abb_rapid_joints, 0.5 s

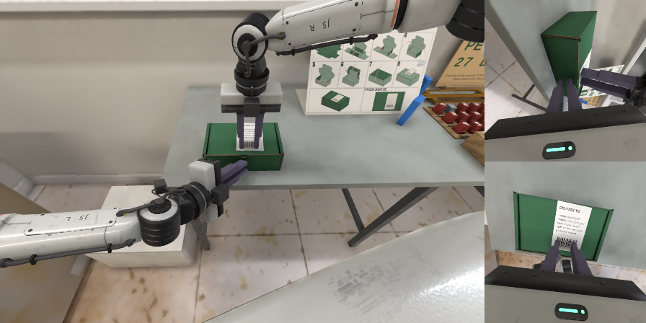R joints 114 32 -121 93 -70 72 71, 499 -176 83, 1 -1 -100, -32 -95 0, 29. L joints 73 23 -107 114 -5 -41 11, 452 -138 48, 53 -75 -40, 45 -14 88, 10. Torso joints 259. Base. Head -20 50. Camera 142 -26 464, 60 -22 -77, -34 -94 0
T_ROB_R: MoveAbsJ [114.2,31.8,-121.2,92.5,-70.2,72.1,70.7], vmax, fine, tool0;
T_ROB_R: g_MoveTo 29.0;
T_ROB_L: MoveAbsJ [72.7,22.9,-106.6,113.8,-4.7,-40.6,10.6], vmax, fine, tool0;
T_ROB_L: g_MoveTo 10.0;
Set_torso [259.2];
Set_base [0.0,0.0,0.0];
Set_head [-20.1,50.0];

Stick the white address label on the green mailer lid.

T_ROB_R: MoveAbsJ [115.7,32.3,-120.3,93.1,-68.6,74.1,70.6], vmax, fine, tool0;
T_ROB_L: MoveAbsJ [72.9,23.5,-107.9,116.6,-6.2,-42.9,11.9], vmax, fine, tool0;
T_ROB_L: g_MoveTo 10.3;
Set_head [-20.0,49.9];
